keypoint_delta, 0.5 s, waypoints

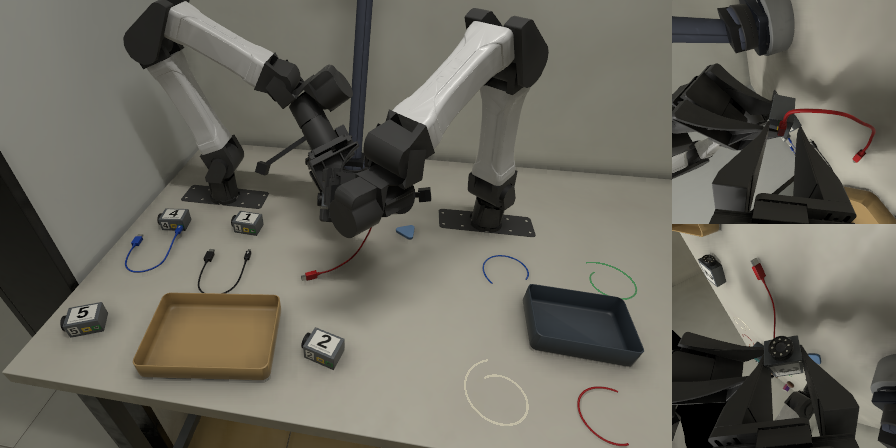R -17 464 651, 47 68 -56, -8 66 74, 40. L 19 451 621, -56 51 65, -7 76 -65, 36. Camera 565, 0 63 78, 100 0 0

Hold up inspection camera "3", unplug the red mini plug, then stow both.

R499501500500507509501493494 L500500501501470525496525478
